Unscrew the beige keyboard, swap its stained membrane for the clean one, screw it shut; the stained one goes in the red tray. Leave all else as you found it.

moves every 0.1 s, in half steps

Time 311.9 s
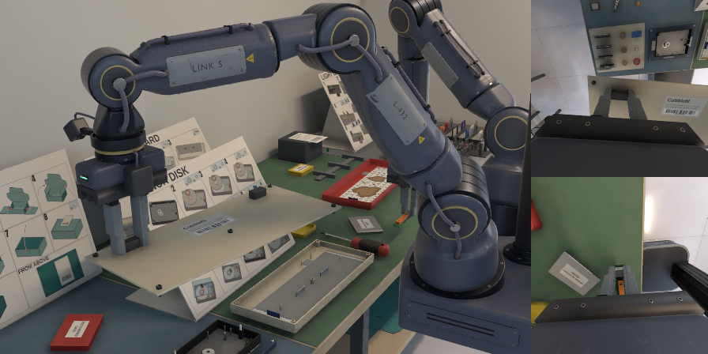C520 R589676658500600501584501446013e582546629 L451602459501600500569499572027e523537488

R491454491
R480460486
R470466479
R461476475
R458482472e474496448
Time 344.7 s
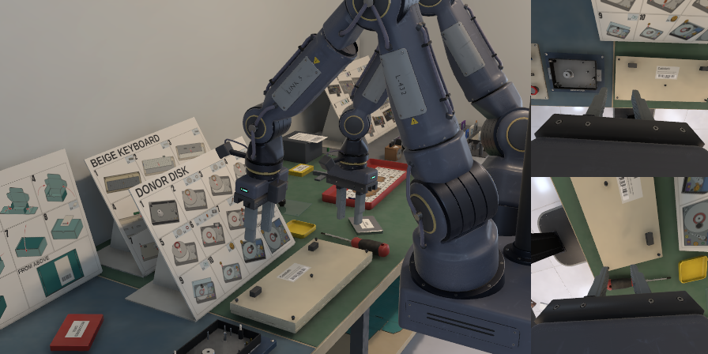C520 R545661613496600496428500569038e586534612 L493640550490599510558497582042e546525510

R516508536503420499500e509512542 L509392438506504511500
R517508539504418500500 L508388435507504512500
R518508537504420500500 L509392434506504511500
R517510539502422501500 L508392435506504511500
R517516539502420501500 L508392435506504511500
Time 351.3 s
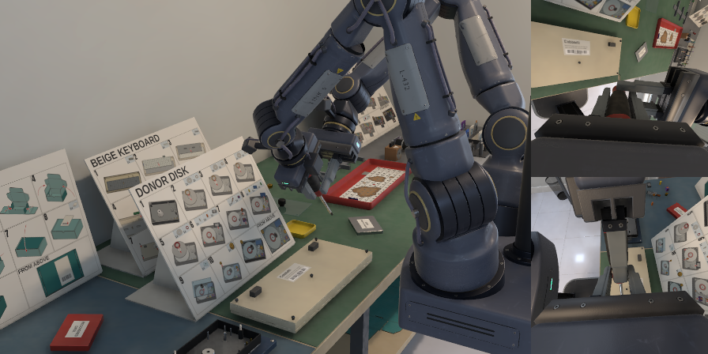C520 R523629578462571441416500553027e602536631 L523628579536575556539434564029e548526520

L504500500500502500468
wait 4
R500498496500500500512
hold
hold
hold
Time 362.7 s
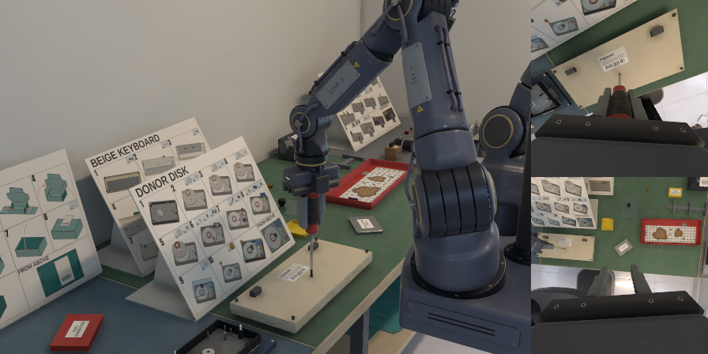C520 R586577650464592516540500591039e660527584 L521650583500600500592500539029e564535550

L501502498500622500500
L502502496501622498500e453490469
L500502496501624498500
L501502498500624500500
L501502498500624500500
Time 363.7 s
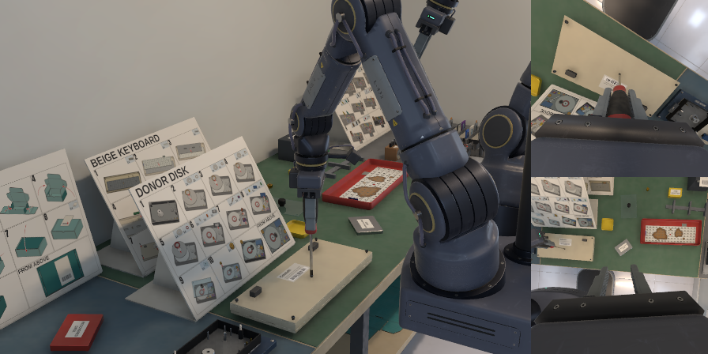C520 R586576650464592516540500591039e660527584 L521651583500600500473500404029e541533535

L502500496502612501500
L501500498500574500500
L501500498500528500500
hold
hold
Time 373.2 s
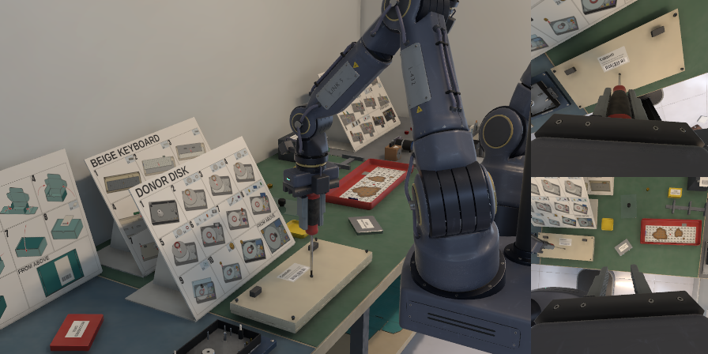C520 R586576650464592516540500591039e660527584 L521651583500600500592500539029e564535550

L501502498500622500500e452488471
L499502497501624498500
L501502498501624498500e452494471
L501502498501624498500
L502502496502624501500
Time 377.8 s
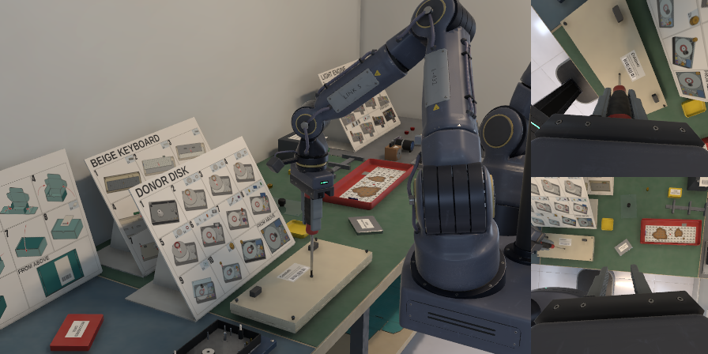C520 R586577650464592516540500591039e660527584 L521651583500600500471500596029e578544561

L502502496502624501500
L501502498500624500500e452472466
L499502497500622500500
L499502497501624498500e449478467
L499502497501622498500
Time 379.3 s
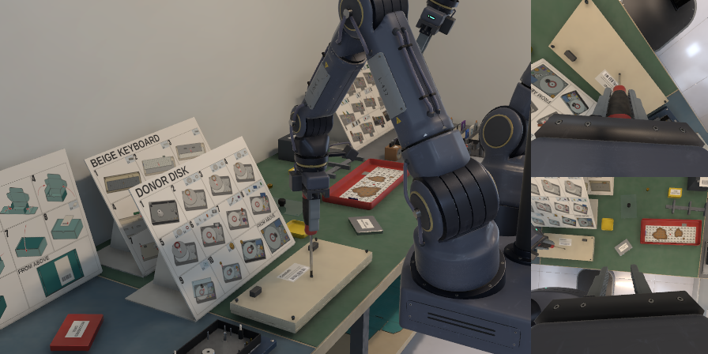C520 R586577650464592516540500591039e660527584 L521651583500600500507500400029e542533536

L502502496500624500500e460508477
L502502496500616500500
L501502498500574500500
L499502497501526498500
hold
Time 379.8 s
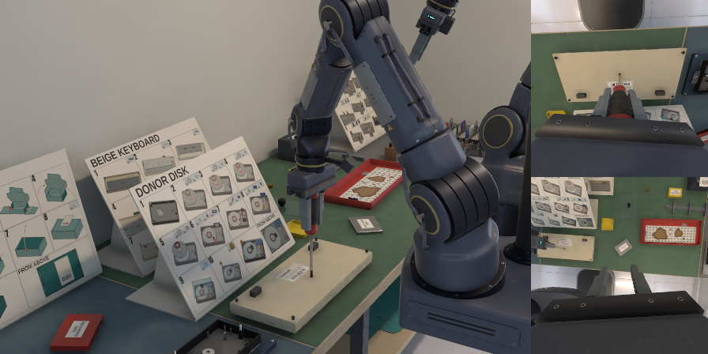C520 R586577650464592516540500591039e660527584 L521651583500600500435500424029e535535532

hold
L501496498
L501490498500492500500
L501490498500450500500
L501494498500404500500e535490519
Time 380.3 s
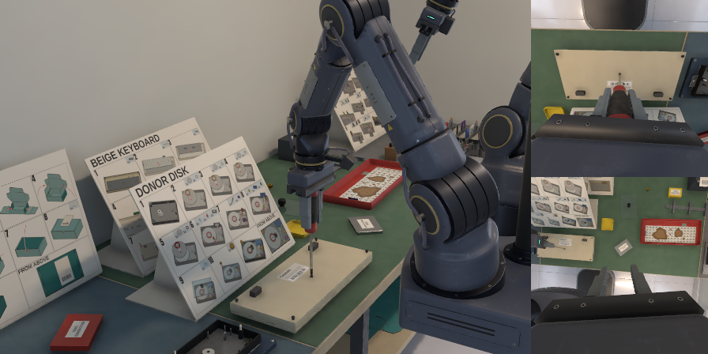C520 R586577650464592516540500591039e660527584 L521650583501600500447501415029e536534532

L501498498500384500500
L501498498500378500500
L502500496500378500500
L502498496498376499500e545496530
L501498498498380499500
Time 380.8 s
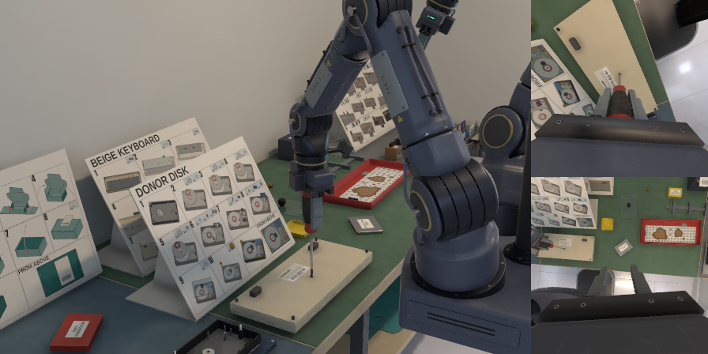C520 R586577650464592516540499591039e660527584 L521650583501600500551500414029e547532538

L501498498500378500500
L499498497500378500500
L500498496500376500500e549506532
L501500498498380499500
L504500497498378499500
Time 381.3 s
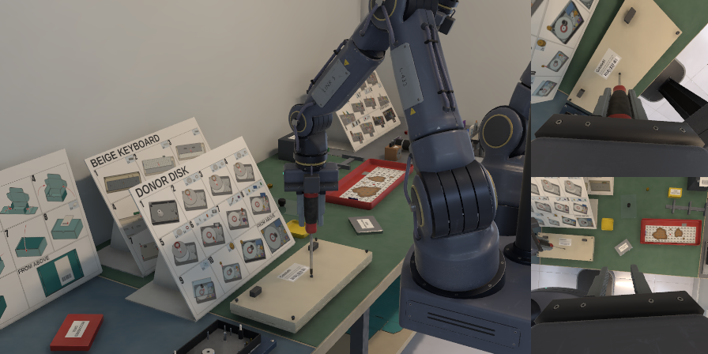C520 R586577650464592516540499591039e660527584 L521650583501600500600499508029e559533546

L501498498500378500500
L502498496500380500500e551516533
L502498496500378500500
L501498498500376500500
L501500498500378500500e547528536
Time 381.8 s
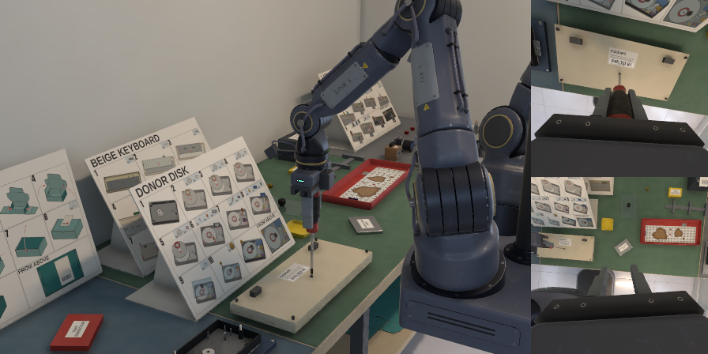C520 R586577650464592516540500591039e660527584 L521650583500600500534500594029e571538555

L502500496500380500500
L502498496500378500500
L501498498500378500500e544536534
L501500498500378500500
L501500498500386500500e534540531
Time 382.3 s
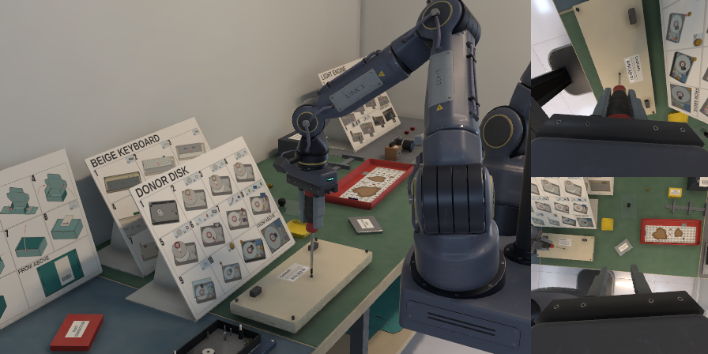C520 R586577650464592516540500591039e660527584 L521650583500600500440500580029e583547564

L501506498501426498500
L499512497
L500508496500496500500
L502506496
hold
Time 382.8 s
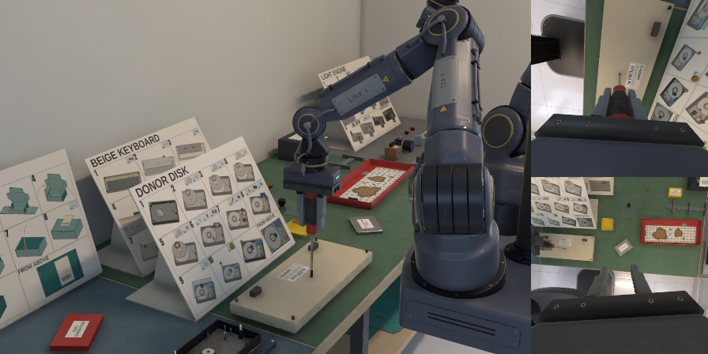C520 R586577650464592516540500591039e660527584 L521651583500600500411500546029e585550567

hold
L501506498500552500500
L499506497500602500500e468472478
L500504496501624498500
L500504496503624499500
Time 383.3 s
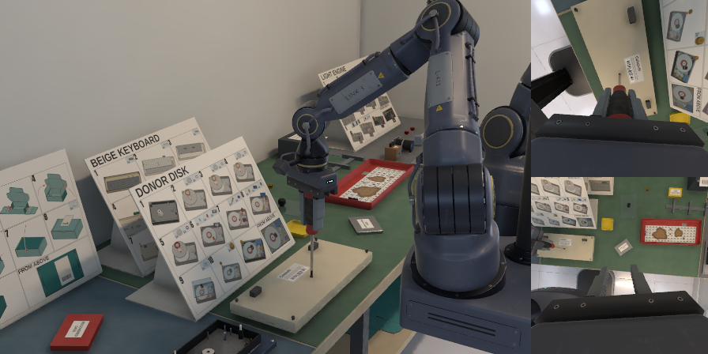C520 R586577650464592516540500591039e660527584 L521651583500600500451500587029e580545563

L500504496502624501500e455466470
L499504497500624500500
L499504497500626500500
L499504497500626500500e447476466
L499504497501626498500
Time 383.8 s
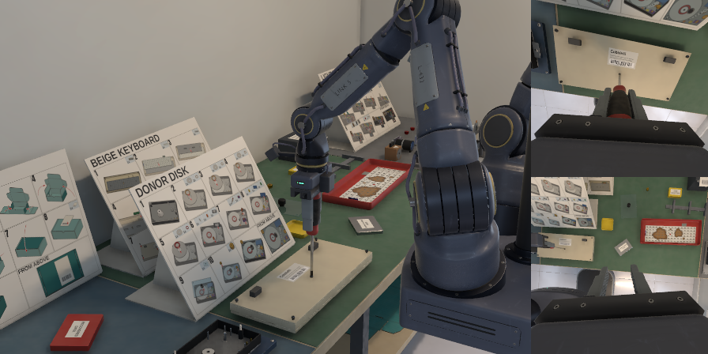C520 R586577650464592516540500591039e660527584 L521651583500600500557500583029e569537554

L499504497501624498500
L501504498500624500500e451486468
L501504498502624501500
L501504498501626498500e452492471
L499504497501624498500
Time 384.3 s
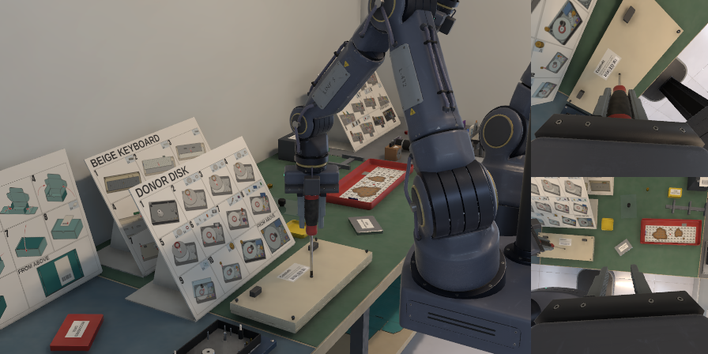C520 R586577650464592516540500591039e660527584 L521651583500600500599500485029e556533545

L501504498500624500500
L502504496502626501500
L502504496503626499500e453502473
L501504498501622498500
L501500498500500500500
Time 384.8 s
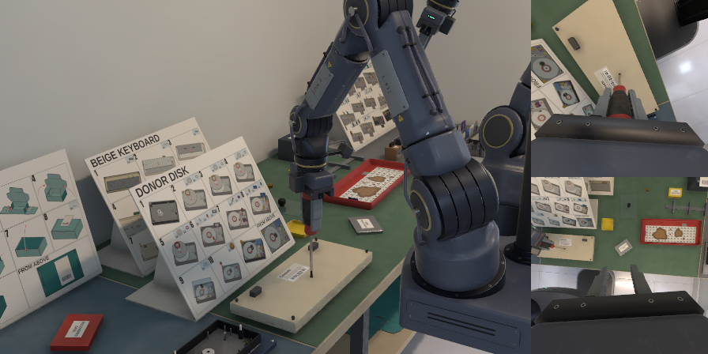C520 R586576650464592516540500591039e660527584 L521651583500600500531500405029e545533538

hold
hold
hold
hold
hold
L501500498500506500500
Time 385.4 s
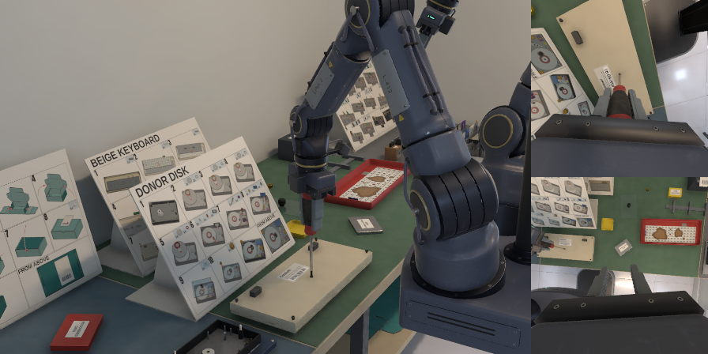C520 R586577650464592516540500591039e660527584 L521651583500600500552500414029e547533539

L501498498500510500500
L501488498500508500500
L500476500500496500500
L508470506500452500500
L517472510500408500500e553490514
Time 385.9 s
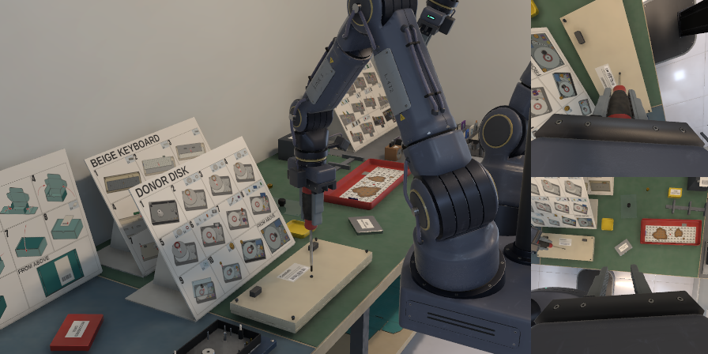C520 R586577650464592516540499591039e660527584 L522647584500600500560500420029e549531538

L528482520500388500500
L536492526500384500500
L542498533500382500500
L547498537500380500500e579516544
L552498540500382500500e585522544
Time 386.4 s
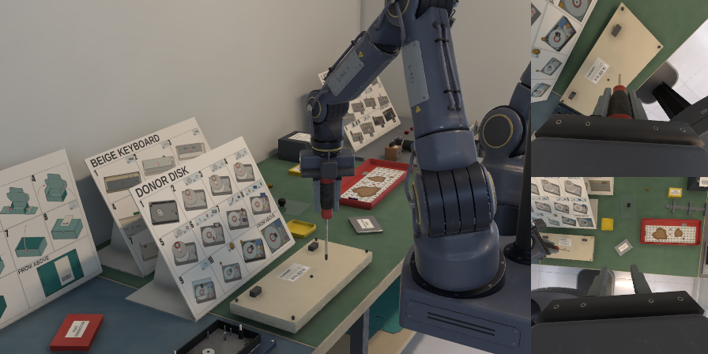C520 R586577650464592516540499591039e660527584 L531645592500600500599500513029e567533547

L556498542500382500500e587526541
L555498543500384500500e582530536
L557500544500380500500e584536533
L554500541502380501500e581540529
L551500537503382499500e577542525
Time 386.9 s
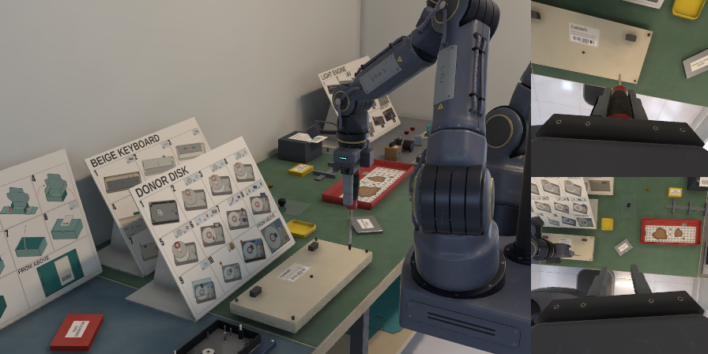C520 R586577651464592516540500591039e660527584 L546645604500600500534501594029e590541557

L544498534501384498500e569544522
L539498529500382500500e564546519
L529498523500382500500e555544515
L522498515502390501500e545538512
L512500508502430501500e525526507
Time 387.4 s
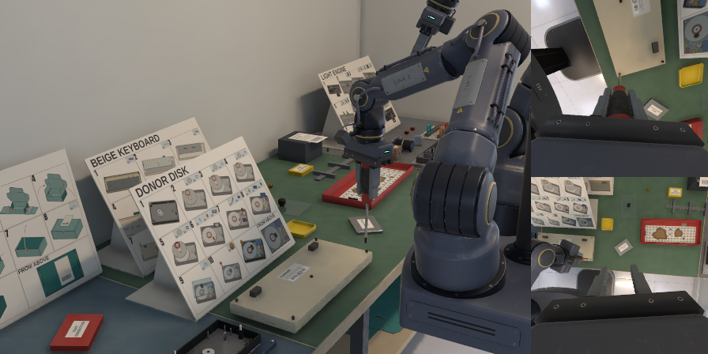C520 R586577650464592516540500591039e660527584 L555645611500600500435500576029e606553561

L503504499500476500500e507510503
L499504497
hold
hold
hold
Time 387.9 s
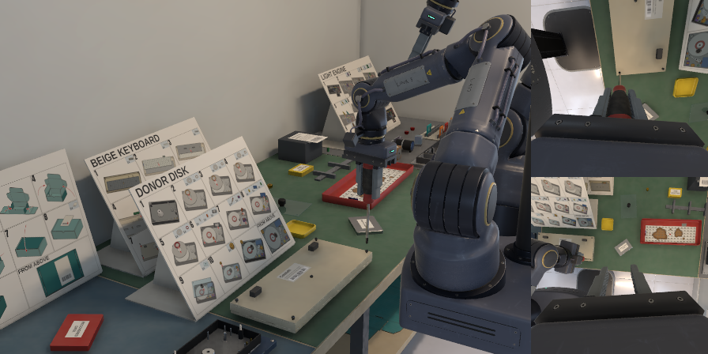C520 R586577650464592516540500591039e660527584 L556646612500600500427500568029e607554562

L499510497
L499520497503498499500
L502520496
L502512496
L501508498
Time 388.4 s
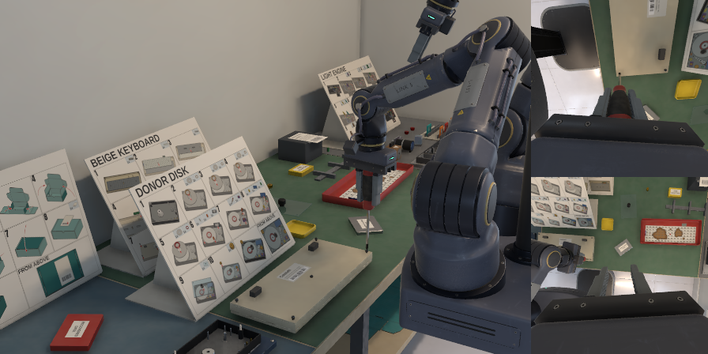C520 R586577650464592516540500591039e660527584 L556650611500600501426500568029e606555563

L499506497500510500500
L499504497500550500500
L501502498500594500500e473476496
L501502498500618500500
L499502497500622500500
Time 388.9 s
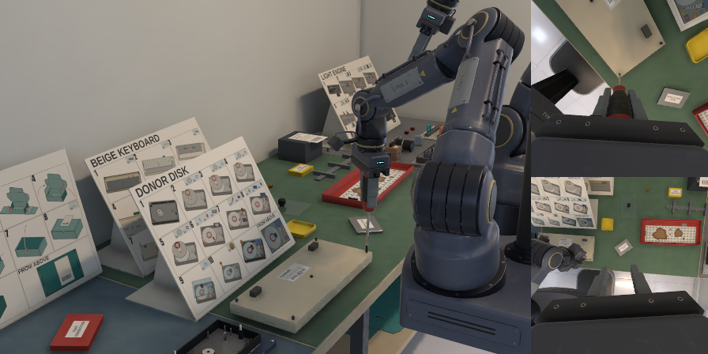C520 R586576650464592516540500591039e660527584 L556650611500600500475500597029e601551562

L499502497501622498500e456470490
L499502497501622498500
L499502497500620500500
L499502497500622500500
L499502497500624500500e448478489
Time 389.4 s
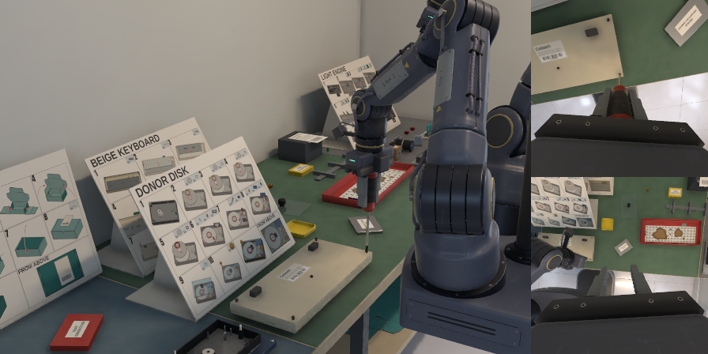C520 R586577650464592516540500591039e660527584 L556650611500600500583500556029e589543559

L499502497501622498500
L499502497500624500500e449484491
L499502497500622500500
L499502497500624500500
L499502497500624500500e446492492
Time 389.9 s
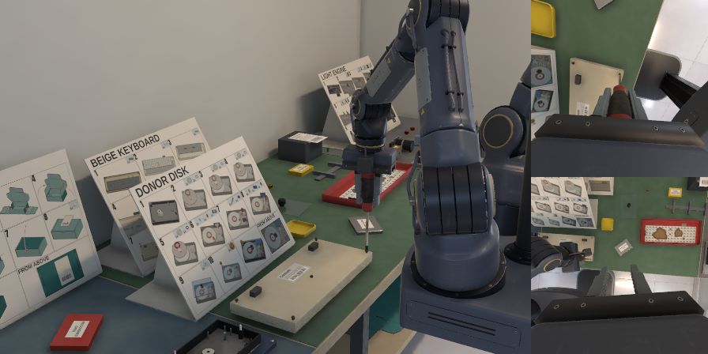C520 R586577650464592516540500591039e660527584 L555651612500600500586500449029e575539557

L499502497500622500500
L499502497500620500500
L499502497500622500500e448500493
L499502497501622498500
L501502498502624501500
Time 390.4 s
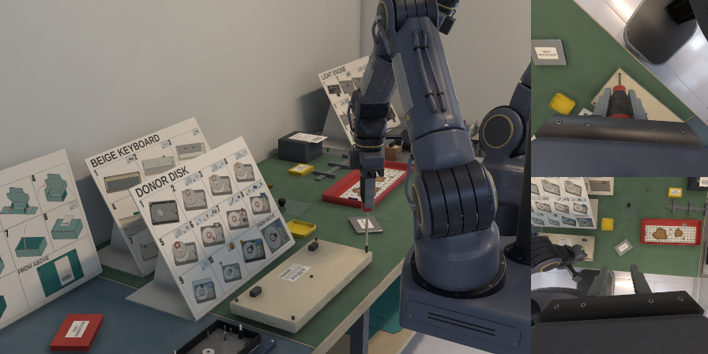C520 R586577650464592516540500591039e660527584 L555651612500600500503500400029e561539555

L502502496502624501500e451506492
L499502497500620500500
L499502497501612498500
L499502497501570498500
L499502497502528501500
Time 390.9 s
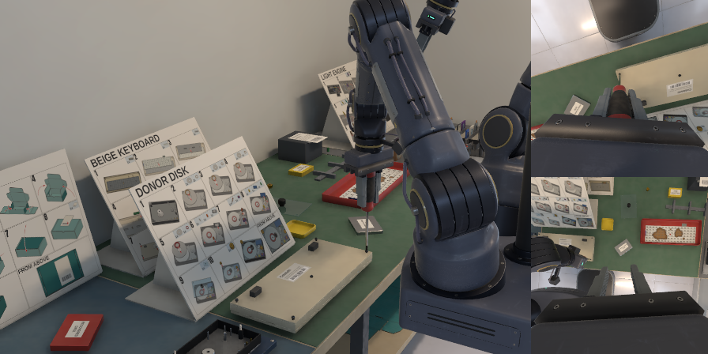C520 R586577650464592516540500591039e660527584 L556651612500600500418500443029e549541553

L501502498502506501500
hold
hold
L499496497
L499490497500490500500e511492496
L499490497500448500500e527490499
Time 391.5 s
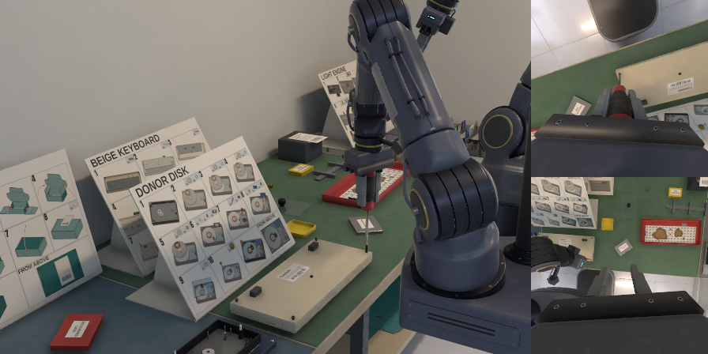C520 R586577651464592516540500591039e660527584 L555650612501600500419501442029e550540552

L501496498500404500500e542488504
L502498496500382500500
L502498496500378500500
L500498496500378500500
L499498497500378500500e554498508
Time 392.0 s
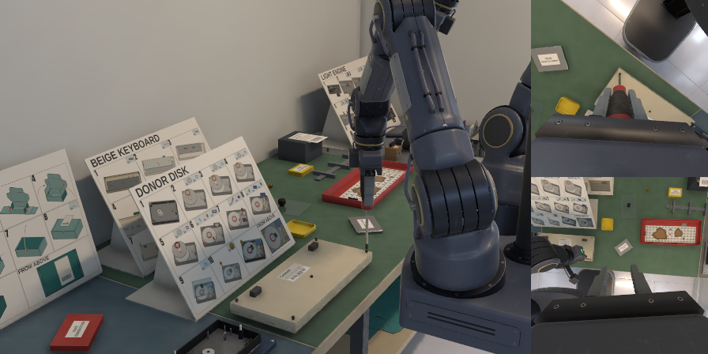C520 R586577651464592516540500591039e660527584 L555649612500600501506501400029e561538554

L499498497500378500500
L501498498500380500500
L500498496501378498500e553506509
L500498496501380498500
L500498496500376500500
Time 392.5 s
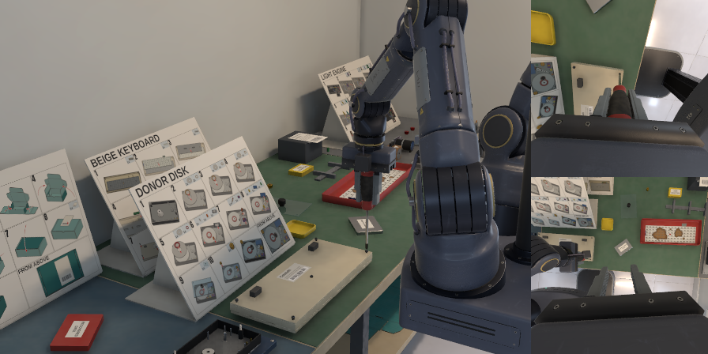C520 R586577651464592516540500591039e660527584 L555649612500600501587500451029e575539556

L502500496498378499500
L501498498498380499500e552516511
L501498498500378500500
L502498496500378500500e555522510
L500500496501380498500
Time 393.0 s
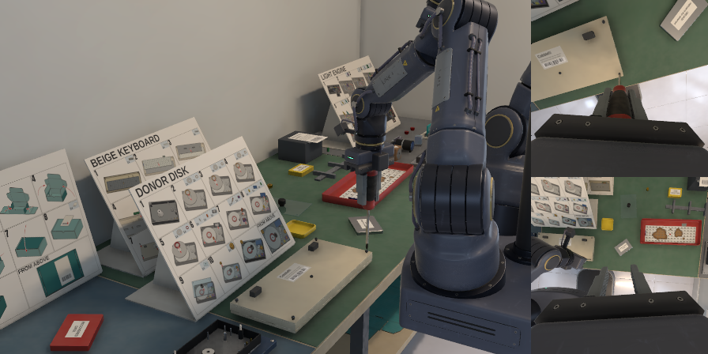C520 R586577650464592516540500591039e660527584 L556649611500600500574500567029e589543559

L502500496501378498500
L501498498500376500500e550530512
L501498498500378500500
L501498498500378500500e547536513
L501500498500376500500
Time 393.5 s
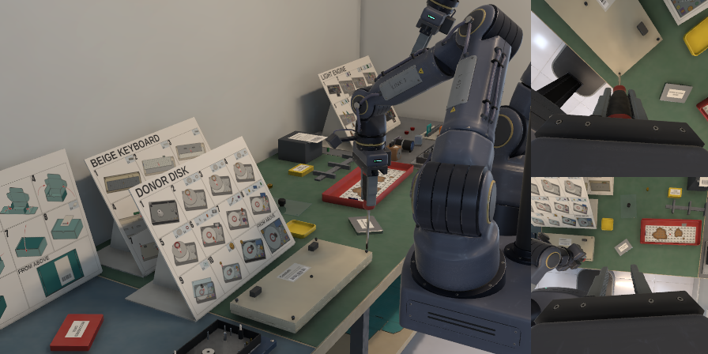C520 R586577650464592516540500591039e660527584 L556649611500600501472500596029e601551562

L501500498500386500500
L501504498501430498500
L499510497501480498500
L499508497500546500500e490496502
L501504498500596500500e476480495
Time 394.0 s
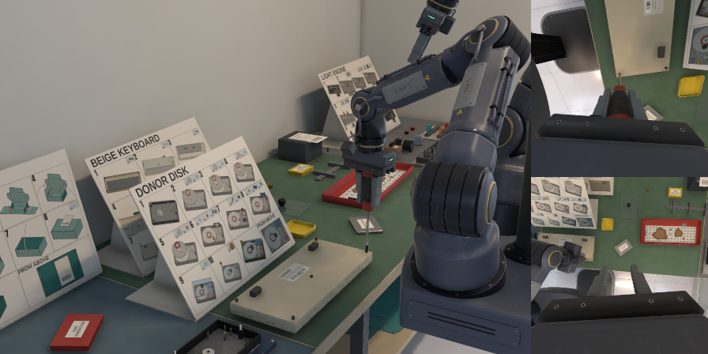C520 R586577650464592516540500591039e660527584 L556651611500600500437500577029e605555563

L499502497500618500500
L499502497500622500500
L499502497501624498500e454468490
L499502497501622498500
L499502497500624500500
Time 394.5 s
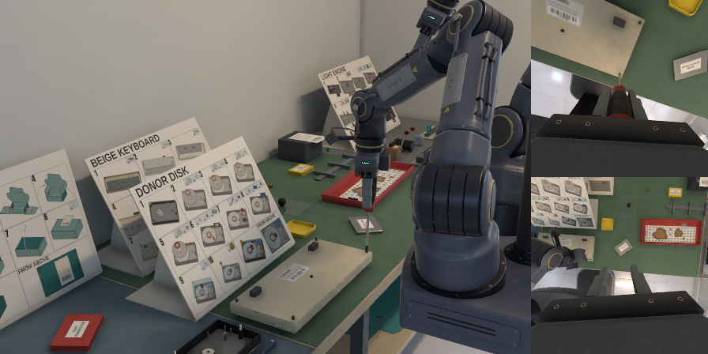C520 R586577650464592516540500591039e660527584 L556651611500600500540500592029e594547560

L499502497502624501500e450474490
L499502497501624498500
L499502497500624500500
L499502497500622500500e447484491
L499502497500624500500
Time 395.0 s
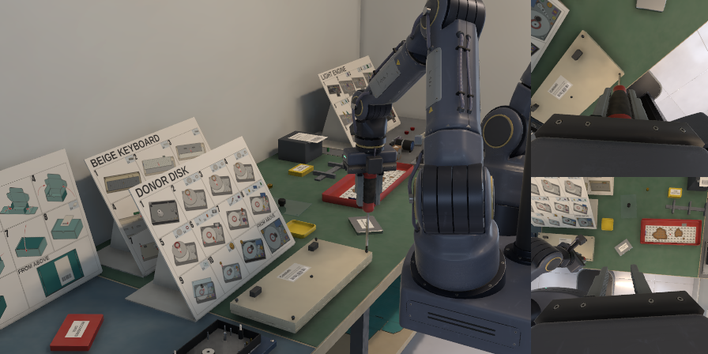C520 R586577650464592516540500591039e660527584 L556651611500600500599500515029e581541558

L499502497500624500500
L499502497500624500500e446492492
L499502497501624498500
L501502498500622500500
L501502498500622500500e450500494
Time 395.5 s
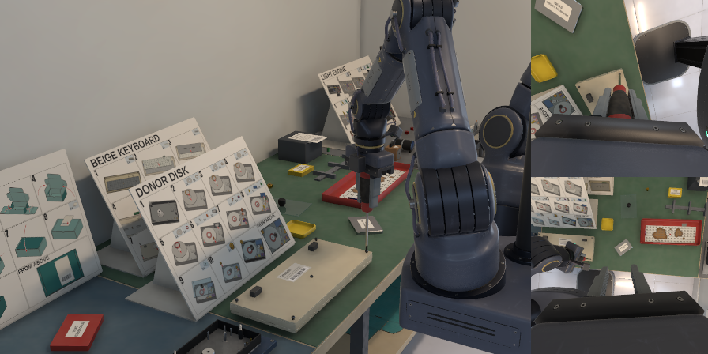C520 R586577650464592516540500591039e660527584 L555651612500600501556500417029e567538555

L501502498500624500500
L499502497501622498500
L499502497501622498500e448506493
L501502498500622500500
L502502496502616501500
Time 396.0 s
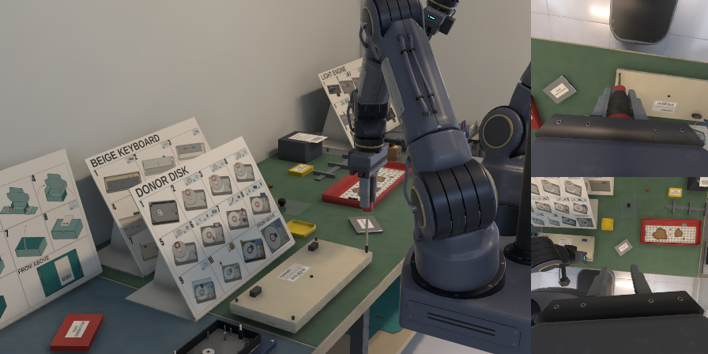C520 R586577650464592516540500591039e660527584 L556651612500600500440500420029e554540554

L499502497503572499500
L499502497501530498500
hold
hold
L501496498
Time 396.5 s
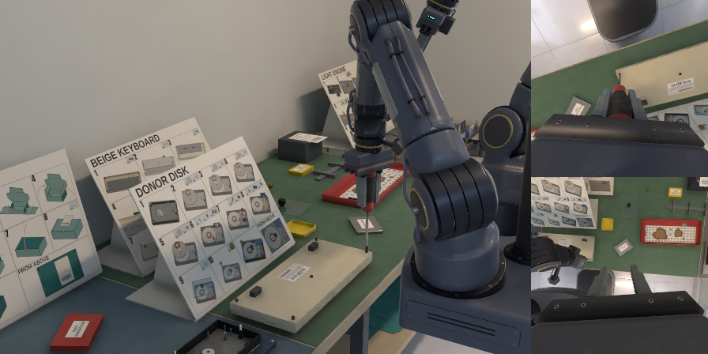C520 R586577650464592516540500591039e660527584 L556651612500600500418500443029e550541553

L501490498502492501500
L499490497502450501500
L500494496500404500500e540488503
L502498496501384498500
L501498498500378500500
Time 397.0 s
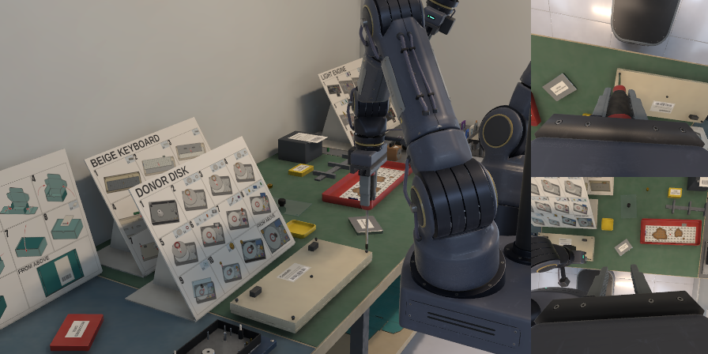C520 R586576650464592516540500591039e660527584 L555649612500600501452501412029e556538553

L499500497498378499500e551498509
L499498497500378500500
L499498497500376500500
L500498496500378500500e553502509
L500498496500380500500
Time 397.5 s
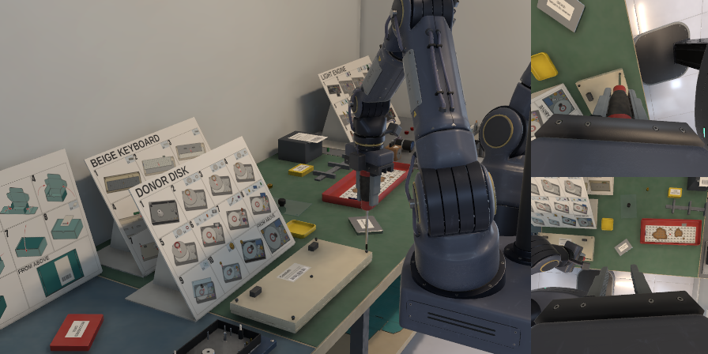C520 R586577650464592516540500591039e660527584 L555650612500600500567500425029e569538555

L502498496500378500500
L502498496501378498500e553510509
L500498496501380498500
L500498496500380500500
L501500498498376499500e554522512
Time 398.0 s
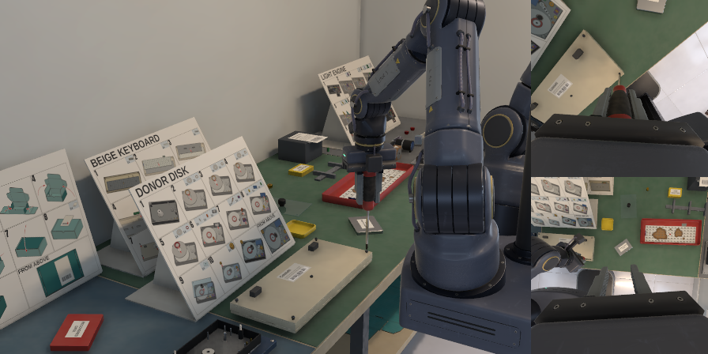C520 R586577650464592516540500591039e660527584 L555650611500600501596500528029e583541557

L501498498500378500500
L501498498500378500500
L502498496501378498500e550526512
L501500498501378498500
L501500498500378500500
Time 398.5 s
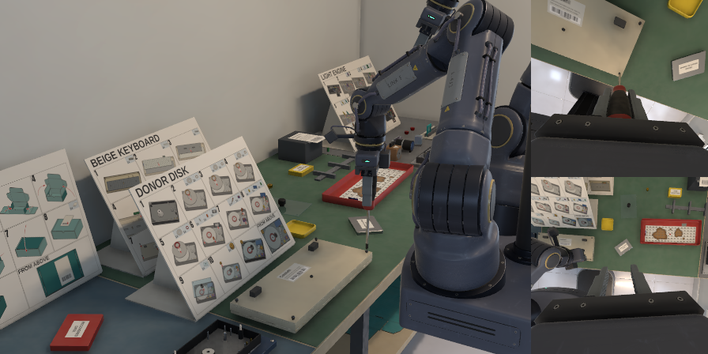C520 R586576650464592516540500591039e660527584 L556650611500600501517499599029e597547560

L501498498500378500500e543534511
L501498498500378500500
L501500498500386500500
L501504498501430498500e522526510
L499510497501482498500
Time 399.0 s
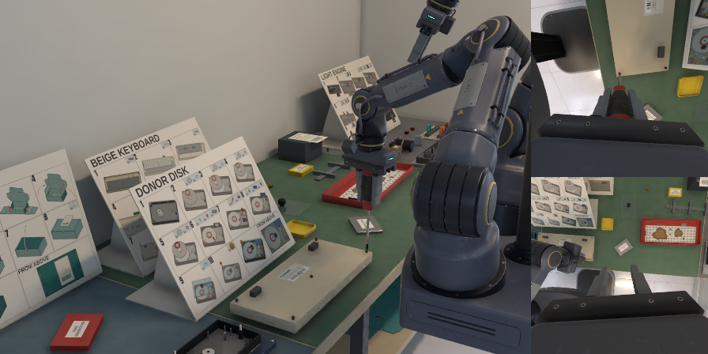C520 R586577650464592516540500591039e660527584 L556650612500600501428500569029e606556563

L499508497500546500500
L501504498500596500500
L499502497500620500500
L499502497502624501500e459468489
L499502497501624498500
